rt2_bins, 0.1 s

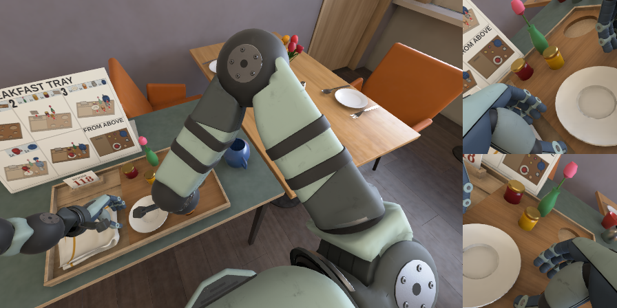R 409 22 58, -3 28 -96, 97 -22 -9, 44, tips 12 11 104, 18 67 105, 4 68 105, -10 69 102. L 431 163 56, -14 -23 -96, -97 21 9, 44, tips 13 -11 104, 18 -67 106, 4 -68 106, -10 -68 102. Base. Head -26 53. Camera 121 -31 604, 54 -27 -80, -44 -90 0

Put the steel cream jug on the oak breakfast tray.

0 128 128 128 128 128 128 117 128 128 128 128 128 128 128 128 128 128 128 128 128 129 136 128 128 128 116 128 128 128 128 128 128 128 128 128 128 128 128 128 128 128 128 128
